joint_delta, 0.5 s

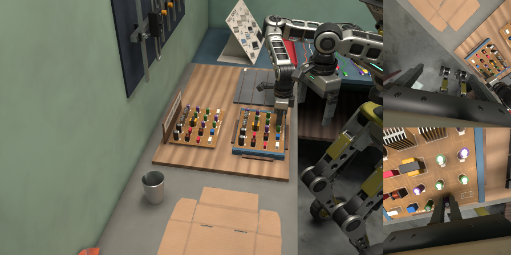R joints 97 35 -103 111 -88 79 -73, 398 -105 59, 0 1 -100, -53 -85 -1, 13. L joints 134 27 -119 70 -52 99 -144, 490 191 325, 0 0 -100, 0 -100 0, 110. Torso joints 339. Base. Camera 1054 882 905, -23 -76 -60, -95 32 -3

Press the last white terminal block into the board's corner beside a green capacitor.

R499498499497500503500515 B500500500
